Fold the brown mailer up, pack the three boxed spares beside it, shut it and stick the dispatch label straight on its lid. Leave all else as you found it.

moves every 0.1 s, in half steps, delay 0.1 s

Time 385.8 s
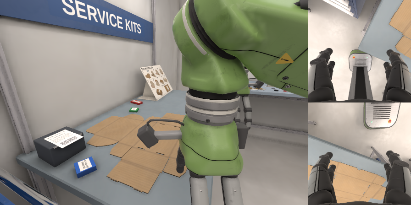C518 R573555373500600500497500400126t518426647i518574647m482574647r482426647e639518344 L517555292500600500503500600126t518574647i518426647m482426647r482574647e587508264

R501498498 L501498498
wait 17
R495498497 L505498493500492500500t500499500i500501500m500501500r500499500
R461488486494500501500t500506500i500494500m500494500r500506500e467484514 L506494466503456499500t500494500i500506500m500506500r500494500e501504498
R423478474490500500500t500512500i500489500m500489500r500511500 L511488435506418499500t500488500i500512500m500512500r500488500e514518466
R403472465487500501500t500511500i500489500m500489500r500511500 L512488419507398497500t500489500i500512500m500512500r500488500
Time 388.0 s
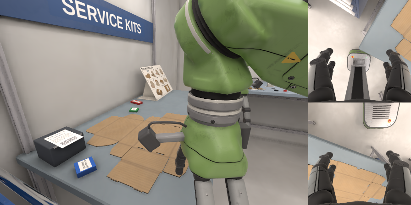C518 R569554372500600498497498400126t518428647i518572647m482572647r482428647e636517345 L517554289500600500489500599126t518572647i518428647m482428647r482572647e588509263

R399472463486500503500t500509499i500490499m500490499r500511499 L512490419508396496500t500491500i500511500m500511500r500489500
R400470466486500503500t500506500i500489500m500489500r500511500 L510486417506396495500t500494500i500511500m500511500r500489500
R402470467486500503500t500505500i500489500m500489500r500511500 L512486419506394492500t500495500i500511500m500511500r500489500
R402470467486500503500t500506500i500488500m500488500r500512500 L514486420507394490500t500495500i500511500m500511500r500489500
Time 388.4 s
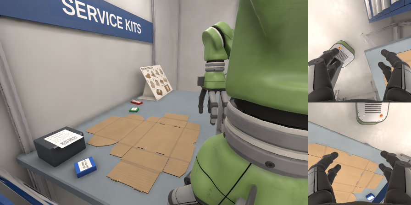C518 R548549364501599489497489401101t518441647i518558647m482558647r482443647e617512350 L519552272500600506423496564100t518559647i518443647m482443647r482557647e592513254

R408470469486500503500t500507500i500489498m500489498r500511498 L514486420505396489500t500493499i500511497m500511497r500489497
R444480479491500503500t500508500i500489493m500489493r500511493 L511486420505396489500t500492500i500511493m500511493r500489493
R481490492t500508500i500488488m500488488r500512487 L511486420505396486500t500491500i500512487m500512487r500488487
Rt500508498i500488486m500488486r500512486 L515486418506396485500t500491498i500512487m500512487r500488487
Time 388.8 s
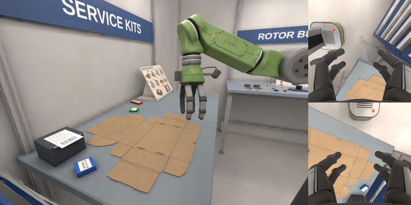C518 R530544358501598480498480402078t518449647i518543644m482543644r482457644e601507353 L521549255499599511400501491077t518551646i518458644m482458644r482542644e594515246

Rt500509494i500489490m500489490r500511490 L516484419506396485500t500491494i500511491m500511491r500489491
Rt500509491i500489495m500489495r500511496 L514484420507396483500t500491491i500511496m500511496r500489496
Rt500510488i500490499m500490499r500510499 L511486420505398482500t500490487i500510498m500510498r500490498
Rt500511490i500488500m500488500r500512500 L510488422505398479500t500489489i500511499m500511499r500489499
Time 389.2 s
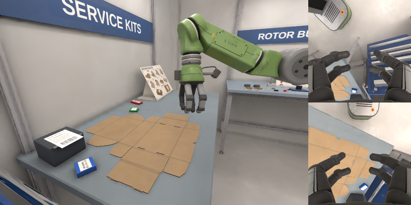C518 R530543358500598480498480402052t518461641i518528631m482528631r482472631e601507353 L524546238500599517436513424051t518539641i518472631m482472631r482528631e596510239

Rt500509493i500490500m500490500r500507500 L511488427505404479500t500491493i500506499m500506499r500494499
Rt500508497i500495500m500495500r500505500 L507490454503440488500t500493498i500505500m500505500r500495500
Rt500507499i500496500m500496500r500504500 Lt500495500i500505500m500505500r500495500
Rt500510500 Lt500495500
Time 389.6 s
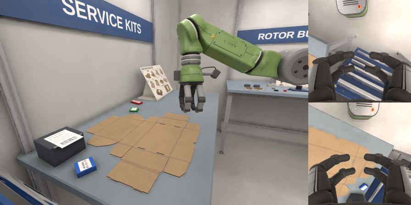C518 R529543358500598480498480402028t518473631i518517631m482517631r482482631e601508353 L526544224501598521496521402029t518527630i518481630m482481630r482519630e596506233

Rt500502499i500497499m500497499r500503499 L503498502t500493500
Rt500506497i500490495m500490495r500510495 Lt500494500i500501500m500501500r500499500
Rt500504500i500500499m500500499r500501500 Lt500494500
R503498499t500505501i500502501m500502501r500498501 L503498499t500500499
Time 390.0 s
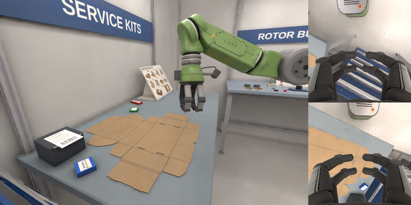C518 R529543358499598480498480402017t518480630i518513630m482513630r482487630e601508353 L526543224501598521497521402018t518519631i518485630m482485630r482515630e596506233

Rt500503500i500499500m500499500r500502500 Lt500498498i500504498m500504498r500496498
Rt500501500i500502501m500502501r500498501 L504498501500498500500t500498500i500500501m500500501r500500501
R504500501i500502501m500502501 Lt500497500i500502499m500502499r500498499
Rt500500501 Lt500498501i500498501m500498501r500502501
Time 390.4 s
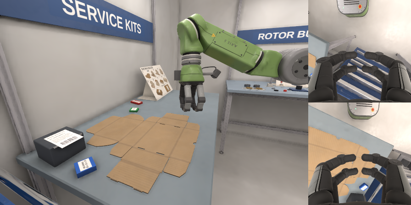C518 R530543358499598480498480402010t518485630i518512629m482512629r482489630e601508353 L526543224501598521497521402013t518516630i518487630m482487630r482513630e596506233

hold
R503502499r500499500 L503502499
R503514499e497514501 L503516499e497516501
R503532499e497530501 L503532499e497530501
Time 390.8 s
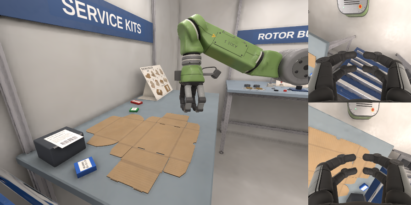C518 R530544358500598480498480402013t518485631i518515631m482515631r482486631e601508353 L526544224501598521498521402013t518515630i518486630m482486630r482514630e596506233

R502546501e499544502 L503546499e497544501
R500546500e497546501 L502548501e497546501
R502542501e497544501 L502542501e497544501
R503540499e497544501 L502540501e497542501
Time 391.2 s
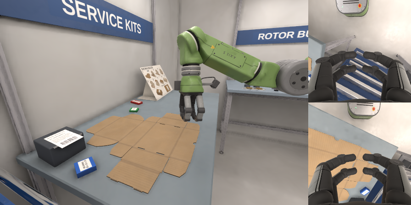C518 R530553358500598479498479402014t518485631i518515631m482515631r482486630e601516353 L526553224501598521498521402013t518514630i518486631m482486631r482515631e596514233

R503540499e497542501 L503538499e497542501
R503530499e497534501 L503530499e496536499
R503514499e496518502 L503514499e496518499
Re497504501
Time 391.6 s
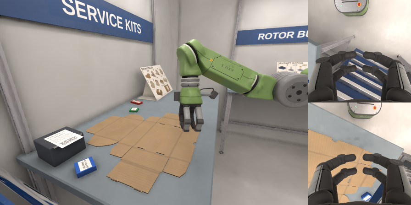C518 R530561358500598480498480402014t518485631i518515631m482515631r482486630e601525353 L526561224501598521498521402013t518514630i518486631m482486631r482515631e596523233

Re497500501 Le497500501
Re497502501 Le496502499
hold
hold
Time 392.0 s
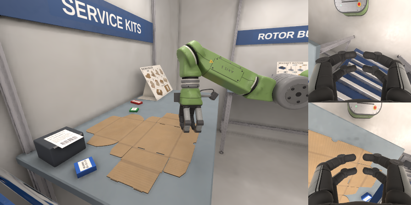C518 R530561358499598480498480402014t518485631i518515631m482515631r482486630e601525353 L526561224501598521498521402013t518514630i518486631m482486631r482515631e596523233

B504496495
B513489485
B523480473
R495506511 B531472462
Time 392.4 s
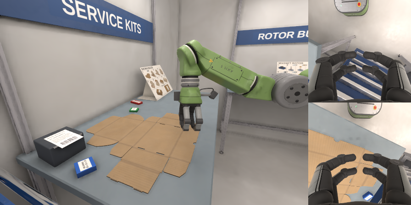C518 R530560361499598480496480402014t518485631i518515631m482515631r482486630e600526356 L524561227501598522496522402013t518514630i518486631m482486631r482515631e592524236

B538465453
B544461447
B546458443
B547456441
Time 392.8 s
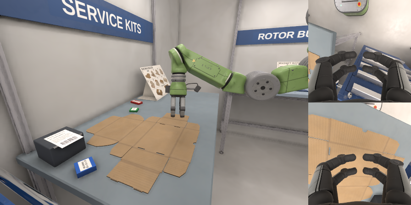C518 R524562393497598480483480404014t518485631i518515631m482515631r482486630e593526378 L500562261504598521483521404013t518514630i518486631m482486631r482515631e570524260

B546457443
B543460446
B538464452
B532471461
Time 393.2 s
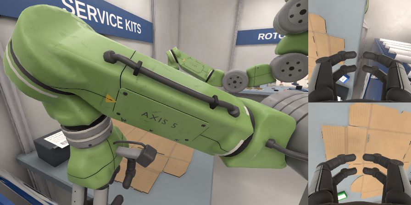C518 R524562434493598481467479408014t518485631i518515631m482515631r482486630e590526407 L478562308507598519467521408013t518514630i518486631m482486631r482515631e548524294

B524479471
B514488482
hold
hold
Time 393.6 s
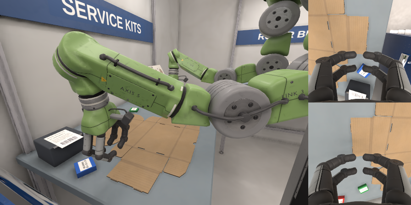C518 R527562457491598481458479412014t518485631i518515631m482515631r482486630e591525422 L470562336509598518459520411013t518514630i518485631m482485631r482515631e538523314

hold
hold
hold
hold
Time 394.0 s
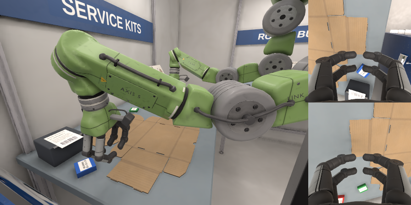C518 R528561454491598482458480411014t518485631i518515631m482515631r482486630e591526422 L471561333509598519459521412013t518514630i518485631m482485631r482515631e538524314

hold
hold
hold
hold
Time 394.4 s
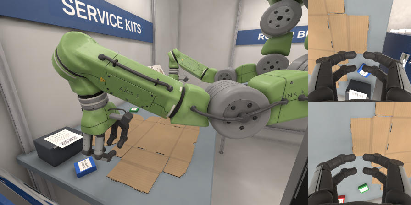C518 R527562456491598481458479411014t518485631i518515631m482515631r482486630e591526423 L470561335509598519458521411013t518514630i518485631m482485631r482515631e538524315

R512538501500516500500e496498502 L507538490500486500500e512532496
R519578504499530502500e513502492 L510578485502470501500e527556492
R521590502499534504500 L512590486502466501500
R519580501501532506500 L511578488501470503500
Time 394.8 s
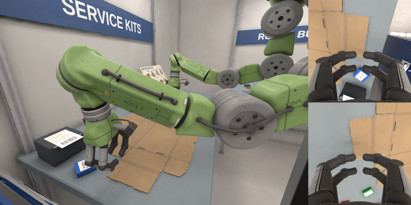C518 R529570456491598481449479416014t518485631i518515631m482515631r482486630e594526421 L471570332507598520468521408013t518514630i518485631m482485631r482515631e541530313

R514562500501520503500 L508560491501482503500
R506542499 L505540496
R501522498 L503520499
Re499540502
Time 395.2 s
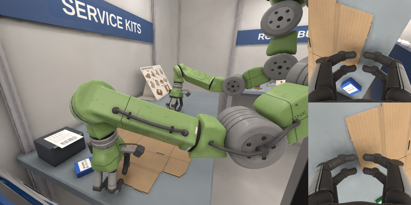C518 R532583456486598483438478425014t518485631i518515631m482515631r482486630e599534418 L472583331503598521481522404013t518514630i518485631m482485631r482515631e545538312

hold
Re498536503
hold
hold
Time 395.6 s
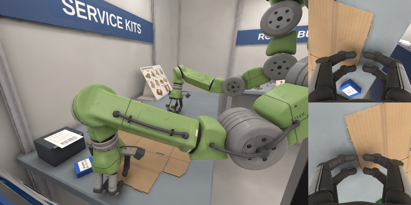C518 R531584456486598483438478425014t518485631i518515631m482515631r482486630e599534418 L472584331503598521481521404013t518514630i518485631m482485631r482515631e546538312

R502512501 L499514502
R499524502 L499524502
R499518502 L499518502
R501508498502500501500
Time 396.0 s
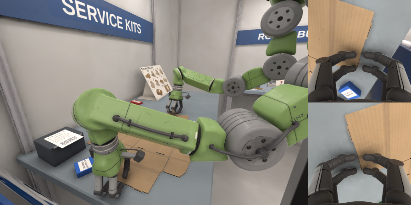C518 R531587456486598484438478425013t518486630i518515631m482515631r482486630e599535418 L472587331503598521481521404012t518514630i518485631m482485631r482514630e546539313

R501508498r500499501 L502508501501500498500t500501501
hold
Rt500498502r500498501 Lr500501501
Lt500502502
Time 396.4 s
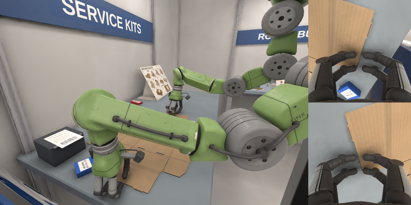C518 R531587457486598485438479425012t518487629i518515631m482515631r482486630e599535418 L472587331503598521481521404012t518514630i518485631m482485631r482514630e545539313

R501504496 L503504502
R499502494r500498502 L504502505r500502502
R498502492t500498502 L505502506t500502502
R498502489t500498502 L509504508
R499504487t500498502r500499501 L509504508
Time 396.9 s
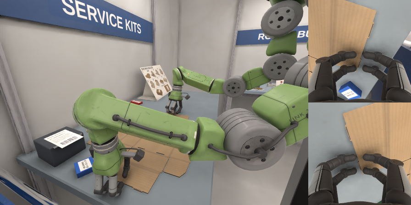C518 R531586456486598485438479425013t518485630i518515631m482515631r482485631e599535417 L472586332503598521481521404013t518515631i518485631m482485631r482515631e545539313

L509502508
R506504502 L512502518
R511504512 L517504528
R512504518 L516504526t500497500r500499499
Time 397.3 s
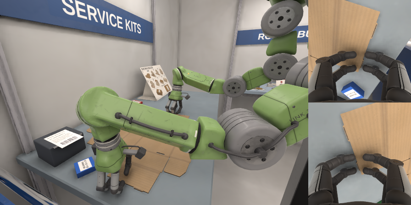C518 R531586456486598485438479424015t518484631i518515631m482515631r482485631e599535417 L473586335503598521481521404017t518518632i518485631m482485631r482516632e546539313

R512504518t500501501r500501499 L513506516t500496500
R506504509 Lt500495500
R503502499497500501500 L505504506504500498500t500496500
R501494496487500501500t500500501 L505496503508500491500t500496500
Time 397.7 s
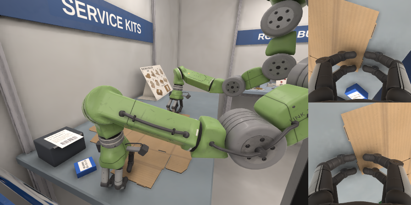C518 R532586459486598484438479424014t518485631i518515631m482515631r482485631e599535419 L474586337504598521481521404015t518517631i518485631m482485631r482515631e547540314

R501486496477498499500t500501501 L505486503515502481500
R499482494470494494500 L504480505514506473500t500495499
R497478493469490486500t500505498 L504480508508510467500t500495497
R498478489474482482500t500506497 L508480510503518468500t500494497
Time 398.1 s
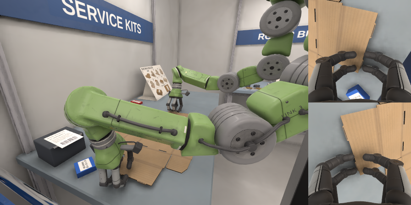C518 R532584458490594468439469427018t518481634i518515631m482515631r482485631e595531424 L475583338519594528481531407016t518517633i518485631m482485631r482515631e541536313

R497476483481478482500t500507496 L511478512498522474500t500494496
R495472479493480488500t500507496 L515472517496520488500t500494496
R492468476501486496500t500507496 L517466521497514498500t500493496
R494466469506488502500t500500499 L520466524497510505500
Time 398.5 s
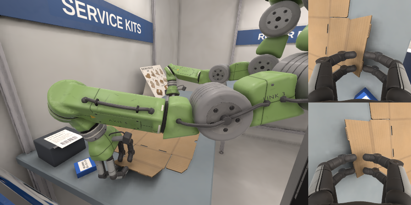C518 R532578456505591459447468422011t518487630i518515631m482515631r482480632e587521430 L476578340536591522473533410014t518515631i518485631m482485631r482515631e531525316

R490466464508490503500t500498501r500508498 L521468529497510508500
R488472460506490502500t500497501r500510498 L522474532497508508500
R485478461503492502500t500498501r500511498 L519478532498506506500t500498501
R485486468502494504500r500510497 L515486527499504504500t500500502
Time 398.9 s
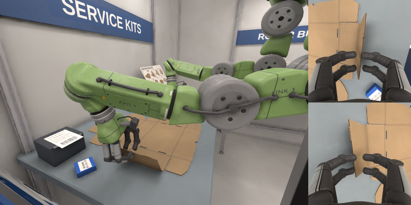C518 R530572450506593465453472417013t518486630i518515631m482515631r482482631e587518426 L480572345532593518465529411009t518510628i518485631m482485631r482515631e535521319

Rr500508498 L507492514501502503500t500501502
R508510510500498500500e499490504 L496512488t500501501
R521530534501498503500 L484530463502500504500t500501501
R524544543510500521500r500503499 L481544453511500520500t500501500e526520472
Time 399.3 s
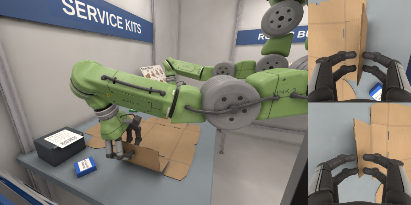C518 R529572449506594466455472415013t518485631i518515631m482515631r482489630e587518424 L480572346530594517463528412011t518513630i518485631m482485631r482515631e536522319

R524548543517504536500r500501499e533542491 L482548452517498536500e557536466
R528522544517504528500r500499500 L484522453512496532500t500501500
R528492541514502512500r500496501 L486492454500498517500t500501500
R516470530513500499500r500495501 L486470471492498509500
